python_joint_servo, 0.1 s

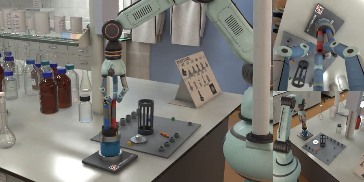R joints -33 28 89 -1 60 33, 441 299 1064, -4 2 -100, 100 1 -4, 19, tips 0 -19 146, 16 9 146, -13 8 146. Torso joints 313. Base. Camera -303 1311 1446, 52 -81 -27, -84 -54 1
arm.servo_j([-0.584, 0.487, 1.551, -0.014, 1.054, 0.575])
arm.gripper.move(0.019)
arm.move_thumb(0.000, -0.019, 0.146)
arm.move_index(0.016, 0.009, 0.146)
arm.move_middle(-0.013, 0.008, 0.146)
torso.move(0.313)
base.move(0.000, 0.000, 0.000)

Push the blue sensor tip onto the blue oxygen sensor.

arm.servo_j([-0.585, 0.474, 1.535, -0.014, 1.084, 0.575])
arm.move_middle(-0.015, 0.008, 0.146)
